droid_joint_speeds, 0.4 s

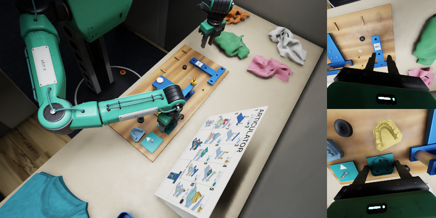R joints 76 32 -83 90 77 -89 58, 629 -148 825, 1 -1 -100, 1 100 -1, 80. L joints 98 53 -95 113 94 -90 39, 534 254 951, 0 1 -100, 35 94 1, 33. Torso joints 569. Base. Camera 805 -487 1612, -26 42 -87, 77 63 7

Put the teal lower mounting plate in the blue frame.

[0.00, 0.00, 0.00, 0.00, 0.00, -0.01, 0.00, 0.43, 0.00, 0.00, 0.00, 0.00, 0.00, 0.00, 0.00, 0.70, 0.000, 0.000, 0.000, 0.000]
